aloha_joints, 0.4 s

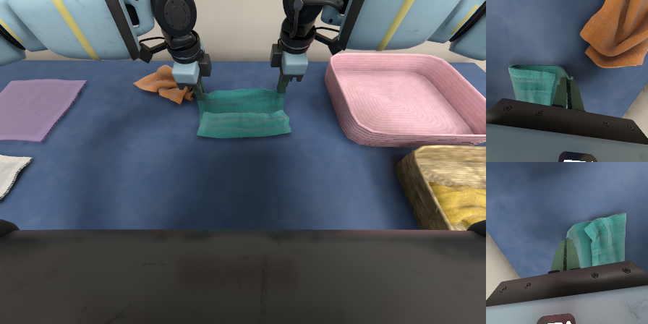R joints 137 22 -102 80 -85 80 146, 624 -109 74, 17 1 -99, -99 -2 -17, 2. L joints 137 25 -102 86 94 -79 145, 608 122 63, 16 0 -99, 98 -7 16, 5. Torso joints 294. Base. Head 0 61. Camera 213 0 376, 48 0 -87, 0 -100 0
[2.393, 0.442, -1.786, 1.494, 1.645, -1.384, 2.538, 0.04, 2.398, 0.384, -1.775, 1.396, -1.479, 1.398, 2.552, 0.02, 0.294, 0.000, 0.000, 0.000, 0.001, 1.066]

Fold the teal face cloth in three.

[2.422, 0.509, -1.794, 1.684, 1.546, -1.337, 2.646, 0.06, 2.438, 0.467, -1.782, 1.610, -1.565, 1.346, 2.681, 0.00, 0.295, 0.000, 0.000, 0.000, 0.001, 1.065]
